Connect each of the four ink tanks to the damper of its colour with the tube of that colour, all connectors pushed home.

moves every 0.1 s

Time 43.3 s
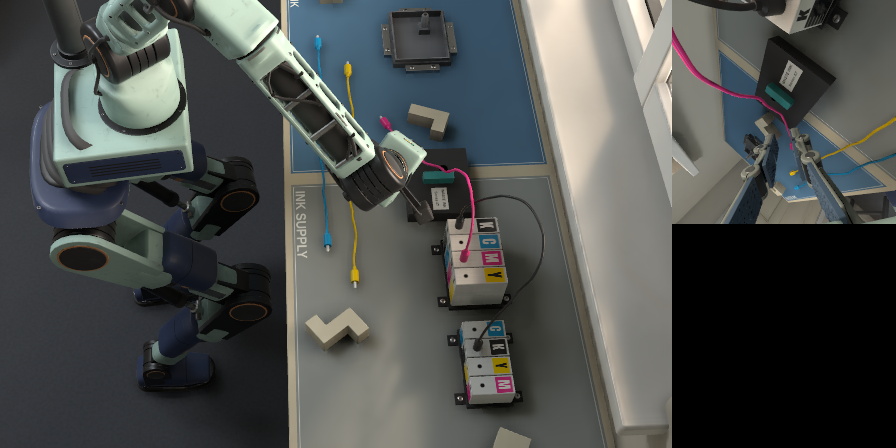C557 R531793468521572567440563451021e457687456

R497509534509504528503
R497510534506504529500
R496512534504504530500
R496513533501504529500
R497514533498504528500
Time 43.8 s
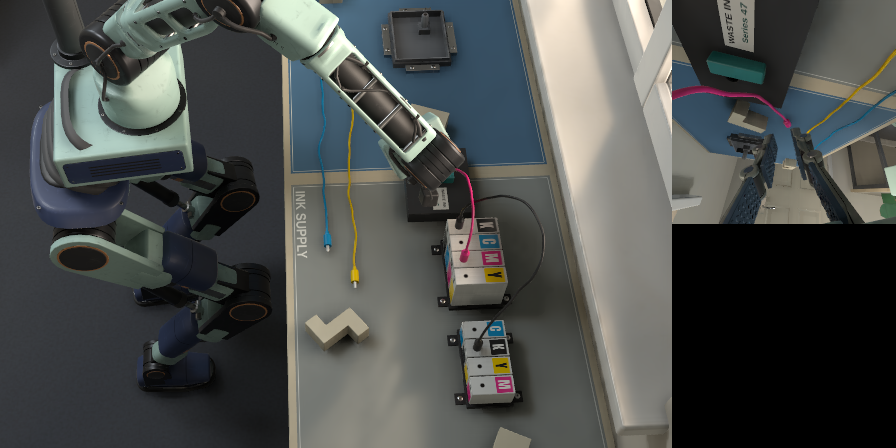C557 R529799486487569571412524460024e473695461

R497515529497503524500
R497514524497502518500
R497512517497501511500
R498508511498501506500
R499504505
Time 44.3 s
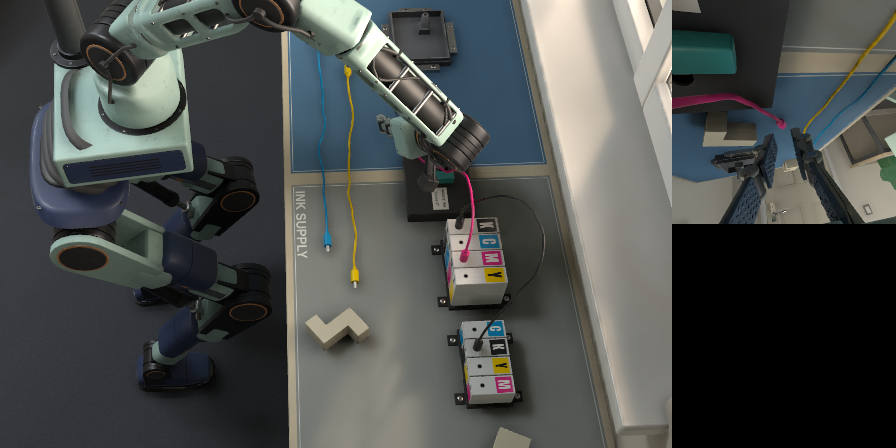C557 R527805496471567569407499462024e483701467

hold
hold
R499505504496496498500
R498510508492494496500
R498512509493495497500
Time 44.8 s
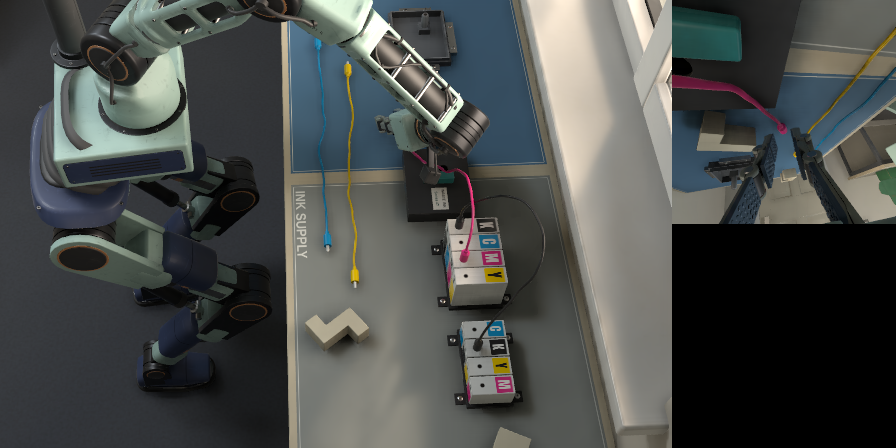C557 R527808499470573562410500457024e483700470

R498511506e501500501
R498510504
R498508503500501500476
R499507502
R500505501
